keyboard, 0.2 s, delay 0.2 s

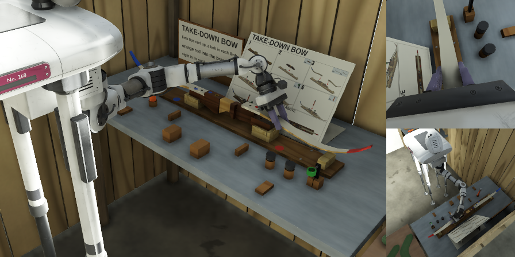R 319 781 1300, 41 82 -39, -69 -1 -73, 37. Base. Camera 1682, 1 53 85, 100 -1 0

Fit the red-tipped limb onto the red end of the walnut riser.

> d9 f10 s5 x37
